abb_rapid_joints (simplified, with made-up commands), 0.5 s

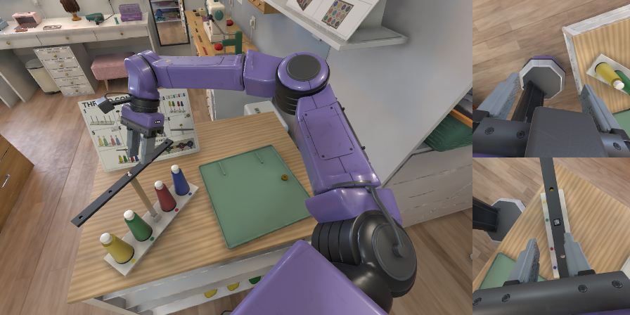R joints 115 35 65 78 113 91 -102, 557 -116 319, -14 46 -88, 95 31 1, 38. L joints 137 66 55 119 74 109 -134, 427 279 313, 0 0 -100, 56 -83 0, 94. Torso joints 769. Base. Camera 109 -52 723, 50 -45 -74, -67 -74 0
T_ROB_R: MoveAbsJ [115.4,35.3,64.6,77.9,113.1,90.7,-102.4], v10, fine, tool0;
T_ROB_R: g_MoveTo 38.3;
T_ROB_L: MoveAbsJ [136.8,66.5,55.0,118.8,73.9,109.2,-134.0], v10, fine, tool0;
T_ROB_L: g_MoveTo 94.0;
Set_torso [768.6];
Set_base [0.0,0.0,0.0];

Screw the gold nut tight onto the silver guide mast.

T_ROB_R: MoveAbsJ [119.5,53.8,56.2,94.5,103.0,88.6,-105.3], v300, fine, tool0;
